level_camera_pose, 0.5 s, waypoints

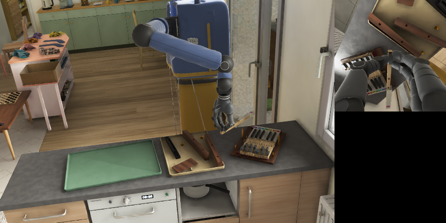R 221 959 1646, -2 100 8, -65 -7 75, 4, tips 0 -14 175, 15 13 177, -15 14 177. Base. Camera 1131, -4 45 89, 100 8 0
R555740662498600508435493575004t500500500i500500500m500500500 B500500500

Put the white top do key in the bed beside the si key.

R576750656496600507413493548000t500526486i500478490m500480490
